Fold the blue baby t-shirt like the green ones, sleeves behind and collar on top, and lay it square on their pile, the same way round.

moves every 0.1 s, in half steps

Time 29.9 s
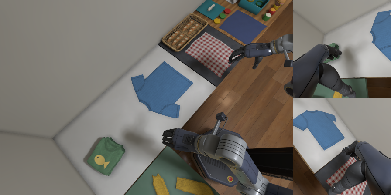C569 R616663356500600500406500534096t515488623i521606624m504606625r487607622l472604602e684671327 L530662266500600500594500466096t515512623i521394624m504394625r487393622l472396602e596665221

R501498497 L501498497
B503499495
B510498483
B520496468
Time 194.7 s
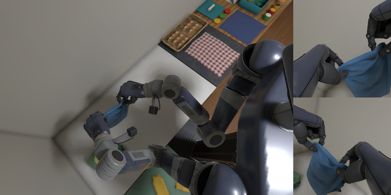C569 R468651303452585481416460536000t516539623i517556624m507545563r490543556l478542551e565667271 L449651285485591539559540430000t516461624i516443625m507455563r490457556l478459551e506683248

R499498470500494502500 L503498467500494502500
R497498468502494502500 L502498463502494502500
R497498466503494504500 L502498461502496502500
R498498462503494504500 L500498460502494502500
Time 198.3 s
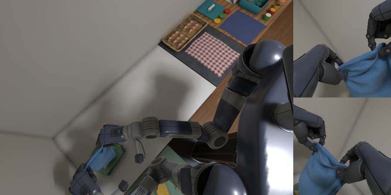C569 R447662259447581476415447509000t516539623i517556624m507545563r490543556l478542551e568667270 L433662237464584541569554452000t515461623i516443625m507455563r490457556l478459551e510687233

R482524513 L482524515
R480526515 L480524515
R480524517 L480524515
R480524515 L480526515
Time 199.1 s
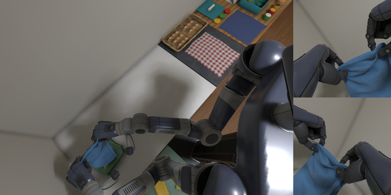C569 R437674266447581476415447509000t516539623i517556624m507545563r490543556l478542551e562667273 L423674244464584541569554451000t515461623i516443625m507455563r490457556l478459551e514689235

R482522515 L484522513
R484522513 L484520513
R486520512 L484520513
R488518512 L486518512
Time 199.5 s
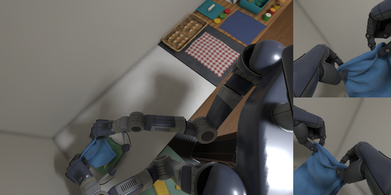C569 R433679268447581476415447509000t516539623i517556624m507545563r490543556l478542551e558667275 L418679246464584541569554452000t515461623i516443625m507455563r490457556l478459551e514689236

R489516510 L489514510
R489512510e488490500 L491512507
R491510507e490488498 L491512507
R495508505e490494502 L493508507
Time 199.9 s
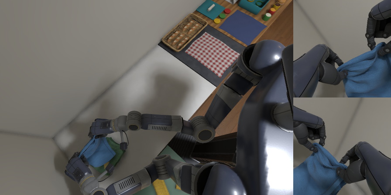C569 R430683270447581476415447509000t516539623i517556624m507545563r490543556l478542551e556666276 L415683248464584541569554452000t515461623i516443625m507455563r490457556l478459551e514689236

R497508507 L497506507
L501502504
R502500502
hold
L502498500
hold
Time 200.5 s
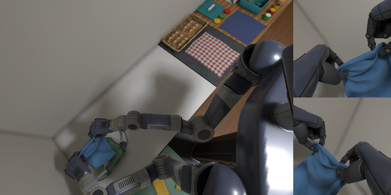C569 R429684270447581476416447509000t516539623i517556624m507545563r490543556l478542551e555666277 L415683248464584541569554452000t515461623i516443625m507455563r490457556l478459551e514689236

hold
R500496502 L502496502
R498494502500500502500 L501492504502500502500
R497490505 L497488505
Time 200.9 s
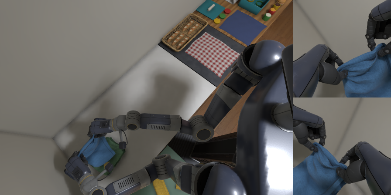C569 R428683271446581476416447509000t516539623i517556624m507545563r490543556l478542551e555666277 L414683249463583542569555452000t515461623i516443625m507455563r490457556l478459551e514689236

R495486507503500504500 L495486505501500504500
R493482507 L493484507501500504500
R491480509501500504500 L491482509503500504500
R491478509503500504500e487480494 L489480510503500504500
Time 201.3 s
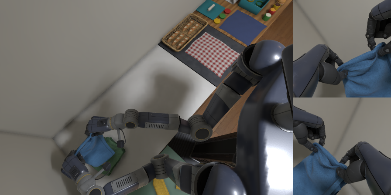C569 R426680272444580477417445508000t516539623i517556624m507545563r490543556l478542551e553665277 L412679250461582543567557453000t515461623i516443625m507455563r490457556l478459551e512688237

R491480509503500504500e488472486 L489480510503500504500
R491482505503500504500e488474486 L491480507503500504500
R493484505503500504500e488476490 L493484507503498504500
R495484507e491478491 L495486505
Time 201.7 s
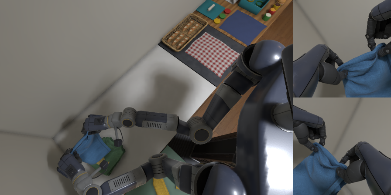C569 R423676274443579479418442507000t516539623i517556624m507545563r490543556l478542551e551660274 L409676252459580544566559454000t515461623i516443625m507455563r490457556l478459551e509687237

R497488507500500502500e491484495 L497488505500500502500
Re493490497
R502496502 L502496502
hold
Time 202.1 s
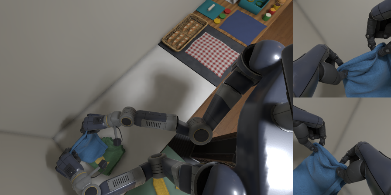C569 R423675274442579479419442507000t516539623i517556624m507545563r490543556l478542551e550657273 L408675253459580544566559454000t515461623i516443625m507455563r490457556l478459551e508686238

hold
hold
hold
hold
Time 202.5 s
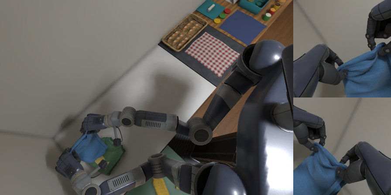C569 R423675274442579479419442507000t516539623i517556624m507545563r490543556l478542551e550657273 L408675253459580544566560454000t515461623i516443625m507455563r490457556l478459551e509686238

hold
hold
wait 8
R504506501 L504504499
R504512499 L506512499
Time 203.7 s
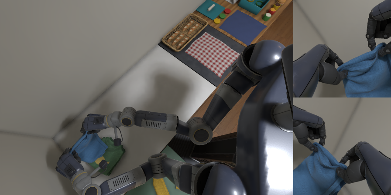C569 R423676274442579479419442507000t516539623i517556624m507545563r490543556l478542551e550658273 L408676252459580544566560454000t515461623i516443625m507455563r490457556l478459551e509686238

R506518499 L506518499
R510522498 L508520497
R513524494 L512522496
R513522494 L515524494
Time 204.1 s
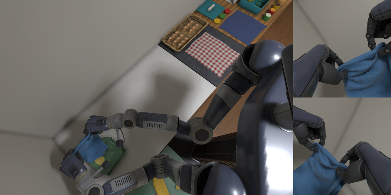C569 R424681273442579479419442507000t516539623i517556624m507545563r490543556l478542551e552660274 L410681251459580544566559454000t515461623i516443625m507455563r490457556l478459551e512688237

R517522491 L517522491
R521522489500500498500 L521520489500500498500
R523520488498500498500 L522518486
R523518488498500498500 L522518486498500498500
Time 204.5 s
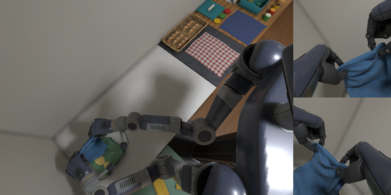C569 R428686271443579478418443507000t516539623i517556624m507545563r490543556l478542551e555663273 L414686249459580544566559454000t515461623i516443625m507455563r490457556l478459551e516690236

R521514489 L521514489498500498500
R519512491500500498500 L519512491
R517510491 L515508492500500498500
R513506494500500498500 L511506494
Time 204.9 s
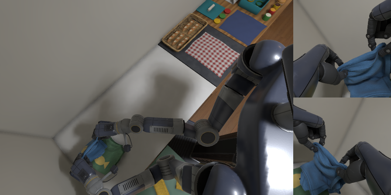C569 R432689268444580478417444507000t516539623i517556624m507545563r490543556l478542551e559664272 L417689246461581543567557453000t515461623i516443625m507455563r490457556l478459551e519691236

R508504497 L508504497
hold
hold
hold
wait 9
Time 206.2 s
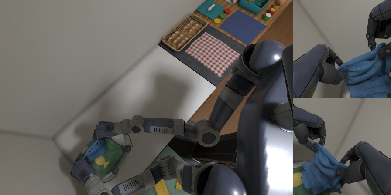C569 R432689268444580478417445508000t516539623i517556624m507545563r490543556l478542551e559664272 L418689246461581543567557453000t515461623i516443625m507455563r490457556l478459551e520691235

R504494501 L504494501
R506488501 L506488499
R508480499498500500500 L510480498498500500500
R510474497 L512474496
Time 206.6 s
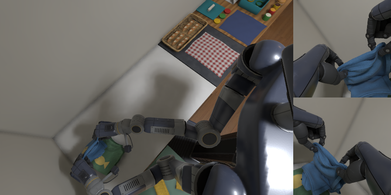C569 R433687268444580477417445508000t516539623i517556624m507545563r490543556l478542551e560663271 L419686246461582542567557453000t515461623i516443625m507455563r490457556l478459551e519691235

R514468496 L514468496500500498500
R517464493500500498500 L516464496
R519460495 L517460493
R521456493500500498500e510484484 L519456491498500498500
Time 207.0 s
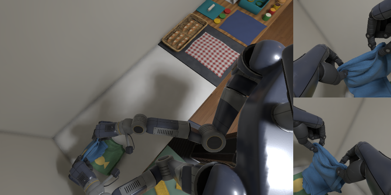C569 R436679266445580477417446508000t516539623i517556624m507545563r490543556l478542551e562659266 L422679244462582542568556453000t515461623i516443625m507455563r490457556l478459551e518690235

R523456490498500498500e511494490 L523454490
R523456488498500498500e511496492 L524456488500500498500
R524456486500500498500e511500494 L524456486500500498500
R526458486e512502496 L524458486
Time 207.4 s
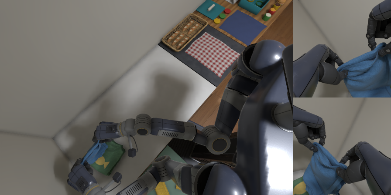C569 R441669263446581476416447509000t516539623i517556624m507545563r490543556l478542551e565659264 L426669241463583541569554452000t515461623i516443625m507455563r490457556l478459551e514689234

R524464488e510506498 L524462488
R522466486e509510503 L523466488
R521472489e507508503 L521472491
R517478493e504504501 L517478493
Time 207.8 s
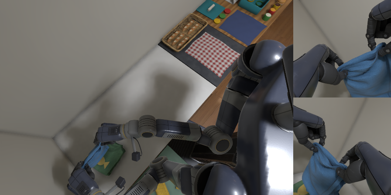C569 R445663261446581476416447509000t516539623i517556624m507545563r490543556l478542551e568660264 L431663239463583541569554452000t515461623i516443625m507455563r490457556l478459551e511688233

R513484494e504502499 L513482494
R510490497 L510488497
R504496501 L504496499
R499502504 L499504504
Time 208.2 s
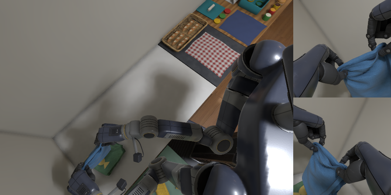C569 R446661260446581476416447509000t516539623i517556624m507545563r490543556l478542551e568661264 L432661238463583541569554452000t515461623i516443625m507455563r490457556l478459551e510687233

R493508507 L493510507
R491512507 L491512509
R489516510 L489514510
R488518512 L487516510
